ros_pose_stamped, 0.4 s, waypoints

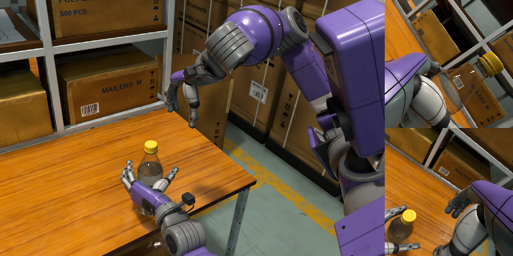R 494 -62 295, 0 0 -100, 69 -72 0, 60, tips 15 9 125, 24 84 125, 7 84 126, -10 40 66. L 560 -59 123, 9 -100 0, -100 -9 0, 96, tips 15 13 123, 21 -106 124, 4 -106 125, -12 -107 122. Camera 400 607 708, 8 -83 -55, -98 -16 9
right_pose: {position: {x: 0.4938, y: -0.0624, z: 0.2954}, orientation: {x: -0.927, y: -0.374, z: -0.002, w: 0.000}}
right_gripper: {position: 0.0600}
right_thumb: {thumb_x: 0.0148, thumb_y: 0.0090, thumb_z: 0.1248}
right_index: {index_x: 0.0238, index_y: 0.0840, index_z: 0.1252}
right_middle: {middle_x: 0.0068, middle_y: 0.0840, middle_z: 0.1255}
right_ring: {ring_x: -0.0100, ring_y: 0.0405, ring_z: 0.0660}
left_pose: {position: {x: 0.5604, y: -0.0589, z: 0.1225}, orientation: {x: 0.520, y: -0.477, z: 0.522, w: 0.478}}
left_gripper: {position: 0.0960}
left_thumb: {thumb_x: 0.0149, thumb_y: 0.0126, thumb_z: 0.1228}
left_index: {index_x: 0.0210, index_y: -0.1057, index_z: 0.1238}
left_middle: {middle_x: 0.0041, middle_y: -0.1061, middle_z: 0.1251}
left_ring: {ring_x: -0.0122, ring_y: -0.1070, ring_z: 0.1217}

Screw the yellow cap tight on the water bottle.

right_pose: {position: {x: 0.4944, y: -0.0617, z: 0.2959}, orientation: {x: -0.930, y: -0.367, z: 0.000, w: 0.001}}
right_gripper: {position: 0.0599}
right_thumb: {thumb_x: 0.0148, thumb_y: 0.0088, thumb_z: 0.1247}
right_middle: {middle_x: 0.0068, middle_y: 0.0842, middle_z: 0.1256}
right_ring: {ring_x: -0.0101, ring_y: 0.0407, ring_z: 0.0654}
left_pose: {position: {x: 0.5494, y: 0.0101, z: 0.1325}, orientation: {x: 0.522, y: -0.480, z: 0.520, w: 0.476}}
left_thumb: {thumb_x: 0.0150, thumb_y: 0.0128, thumb_z: 0.1231}
left_index: {index_x: 0.0209, index_y: -0.1053, index_z: 0.1239}
left_middle: {middle_x: 0.0045, middle_y: -0.1066, middle_z: 0.1249}
left_ring: {ring_x: -0.0121, ring_y: -0.1069, ring_z: 0.1217}
